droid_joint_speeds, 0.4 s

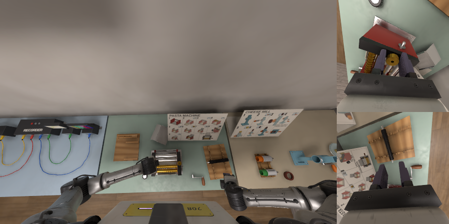R joints 18 68 -111 130 -15 -80 14, 89 -351 1105, 27 -28 -92, -96 -2 -28, 30. L joints 3 32 -72 114 12 -84 -1, 162 105 1039, -1 0 -100, 96 28 -1, 33. Torso joints 753. Base. Head 0 69. Camera 216 0 1876, 36 0 -93, 0 -100 0

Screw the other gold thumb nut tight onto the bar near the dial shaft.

[0.00, 0.00, 0.00, 0.00, 0.00, 0.00, 0.00, 0.68, -0.54, -0.24, 0.68, 0.00, -0.28, -0.08, 1.60, 0.65, 0.000, 0.000, 0.000, 0.000, 0.00, 0.00]
